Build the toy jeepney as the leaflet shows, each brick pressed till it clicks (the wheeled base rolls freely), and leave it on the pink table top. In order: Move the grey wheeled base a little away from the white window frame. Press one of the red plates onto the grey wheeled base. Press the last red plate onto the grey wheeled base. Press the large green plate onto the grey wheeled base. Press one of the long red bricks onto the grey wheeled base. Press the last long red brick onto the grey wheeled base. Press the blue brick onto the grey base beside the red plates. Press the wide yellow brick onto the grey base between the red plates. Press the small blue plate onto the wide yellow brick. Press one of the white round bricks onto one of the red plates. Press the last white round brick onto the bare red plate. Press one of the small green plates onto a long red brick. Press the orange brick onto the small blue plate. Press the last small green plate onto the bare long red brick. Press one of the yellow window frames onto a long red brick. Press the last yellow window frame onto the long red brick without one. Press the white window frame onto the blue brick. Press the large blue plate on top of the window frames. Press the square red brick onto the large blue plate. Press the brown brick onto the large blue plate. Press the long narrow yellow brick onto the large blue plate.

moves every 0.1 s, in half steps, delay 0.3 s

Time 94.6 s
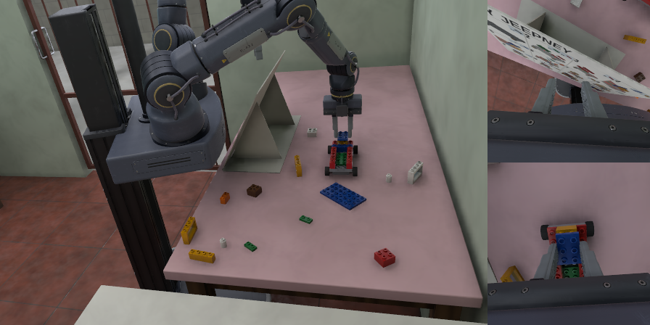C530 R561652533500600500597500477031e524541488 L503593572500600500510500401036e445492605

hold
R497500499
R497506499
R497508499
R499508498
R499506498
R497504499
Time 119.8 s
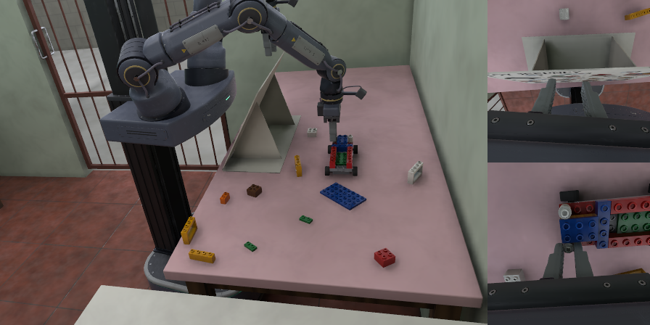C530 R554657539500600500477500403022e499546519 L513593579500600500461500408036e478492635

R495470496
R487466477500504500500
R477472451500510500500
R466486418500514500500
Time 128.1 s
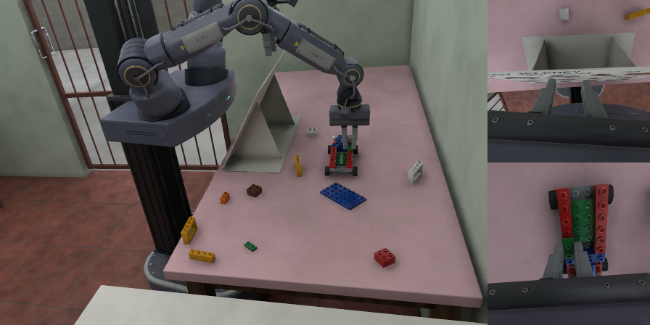C530 R563655519500600500403500524015e500549521 L513593579500600500461500408036e478492635

R497518499
hold
hold
R496518497
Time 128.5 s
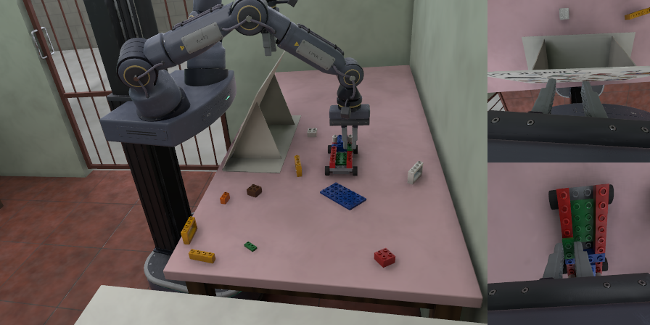C530 R563655519500600500403500524015e500549521 L513593579500600500461500408036e478492635

hold
hold
R496508497
R496500497
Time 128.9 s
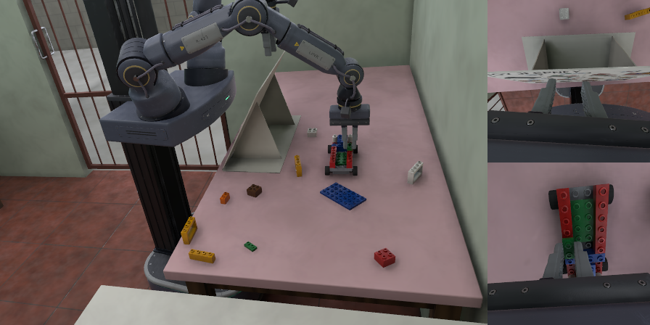C530 R563655519500600500403500524015e500549521 L513593579500600500461500408036e478492635

R497494499
R497490499
hold
hold
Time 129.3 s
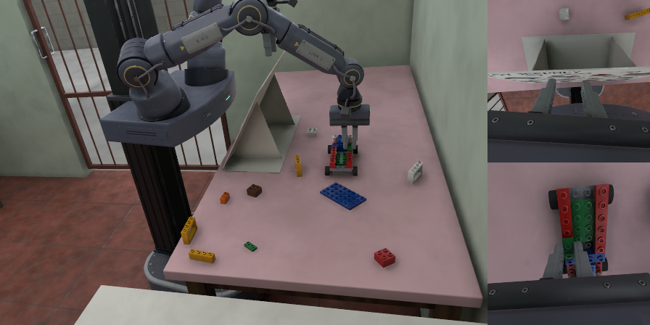C530 R563655519500600500403500524015e500549521 L513593579500600500461500408036e478492635

hold
R498498501
R499498503
R499500503
R498502501
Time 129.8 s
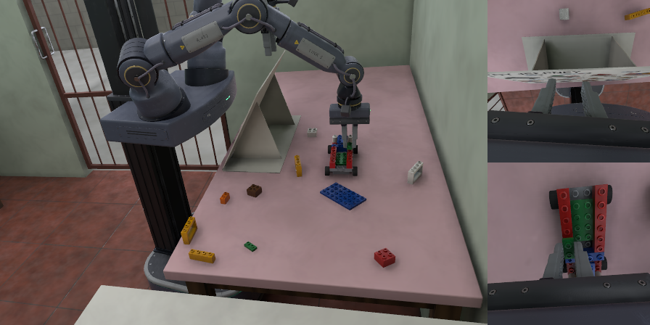C530 R563654519500600500403500524015e500548521 L513593579500600500461500408036e478492635

R499504498
R499504498
R496504500
hold
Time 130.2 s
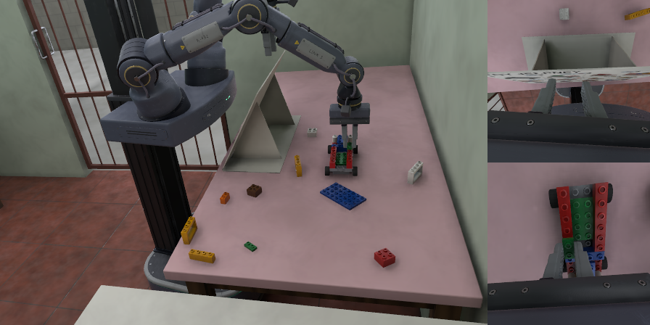C530 R563654519500600500403500524015e500548521 L513593579500600500461500408036e478492635

R496500500
R497502499
R497506499
R497508499
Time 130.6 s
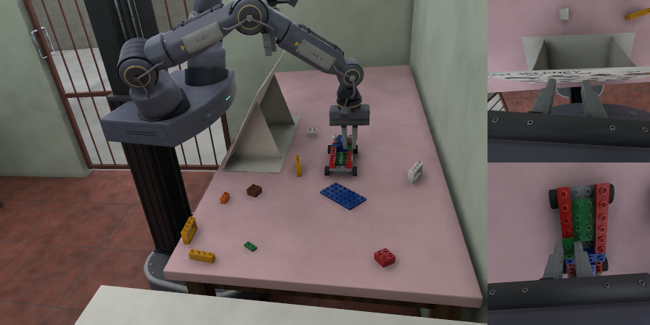C530 R563655519500600500403500524015e500549521 L513593579500600500461500408036e478492635

R497510499
R497510499
hold
R496510500
